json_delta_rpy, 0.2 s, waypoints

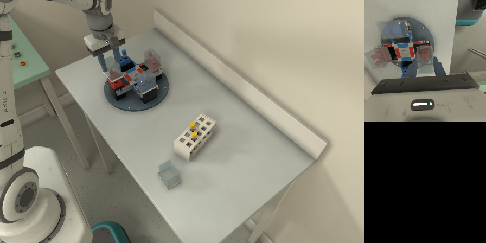R 437 337 154, 0 0 -100, -100 -10 0, 39. Base. Camera 230 -432 818, 33 52 -79, 85 -53 1

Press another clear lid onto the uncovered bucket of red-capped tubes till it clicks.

{"arm": {"position": {"x": -0.1, "y": -0.5, "z": -18.3}, "grip": 0.27}, "base": {"forward": -0.1, "left": 0.0, "turn_left": 0.0}}
